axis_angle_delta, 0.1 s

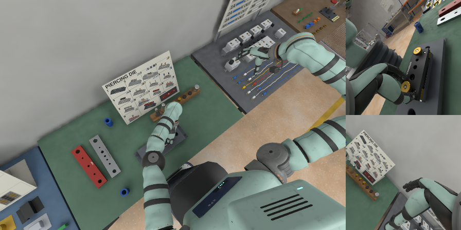R 376 -441 1303, 0 0 -100, 100 0 0, 81, tips 13 -10 103, 20 89 104, 5 90 105. L 380 -55 931, 0 0 -100, 82 -58 0, 33, tips 14 -17 105, 20 -62 105, 6 -63 106. Base. Camera 243 118 1844, 24 -28 -93, -61 -79 8

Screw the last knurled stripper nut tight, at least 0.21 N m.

right position: 0.0 0.0 0.0; thumb: 0.0 0.0 0.0; index: 0.0 0.0 0.0; middle: 0.0 0.0 0.0
left position: -0.3 -0.3 -0.1; rotation: 0.02 -0.08 1.00 8.0; gripper: 3.3; thumb: 0.0 0.1 0.0; index: 0.0 0.0 0.0; middle: 0.0 0.0 0.0
